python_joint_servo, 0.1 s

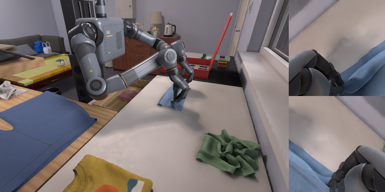R joints 30 34 -33 111 29 -95 49, 563 -143 806, -21 0 -98, 98 -2 -21, 0, tips 15 41 124, 24 48 124, 6 52 126, -13 48 121. L joints 48 44 -56 111 42 -85 66, 560 72 807, -22 -1 -98, -98 4 21, 0, tips 18 -42 122, 24 -57 124, 6 -57 125, -13 -52 121. Torso joints 553. Base. Camera 670 -877 1199, -32 82 -47, 93 37 0
right.servo_j([0.515, 0.601, -0.583, 1.942, 0.500, -1.655, 0.847])
right.gripper.move(0.000)
right.move_thumb(0.015, 0.041, 0.124)
right.move_index(0.024, 0.048, 0.124)
right.move_middle(0.006, 0.052, 0.126)
right.move_ring(-0.013, 0.048, 0.121)
left.servo_j([0.831, 0.772, -0.971, 1.942, 0.738, -1.480, 1.153])
left.gripper.move(0.000)
left.move_thumb(0.018, -0.042, 0.122)
left.move_index(0.024, -0.057, 0.124)
left.move_middle(0.006, -0.057, 0.125)
left.move_ring(-0.013, -0.052, 0.121)
torso.move(0.553)
base.move(0.000, 0.000, 0.000)

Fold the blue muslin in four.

right.servo_j([0.509, 0.609, -0.586, 1.950, 0.500, -1.646, 0.853])
right.move_thumb(0.023, 0.080, 0.103)
right.move_index(0.022, 0.030, 0.114)
right.move_middle(0.006, 0.037, 0.118)
right.move_ring(-0.012, 0.048, 0.120)
left.servo_j([0.828, 0.772, -0.976, 1.943, 0.727, -1.478, 1.156])
left.move_thumb(0.022, -0.073, 0.105)
left.move_index(0.023, -0.038, 0.116)
left.move_middle(0.006, -0.046, 0.119)
